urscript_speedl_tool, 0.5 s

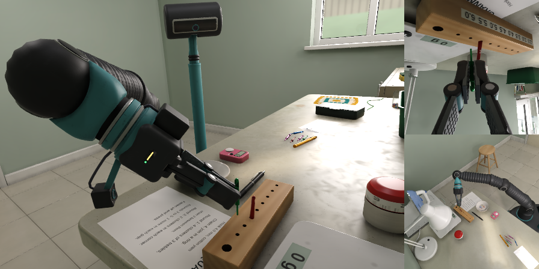R 16 175 284, 74 67 6, -8 0 100, 5. Camera 261, -2 32 95, 100 8 0

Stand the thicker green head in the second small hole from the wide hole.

speedl(in_tool([0.004, -0.001, 0.021, 0.01, -0.01, 0.01]), a=5)
rq_move(254)
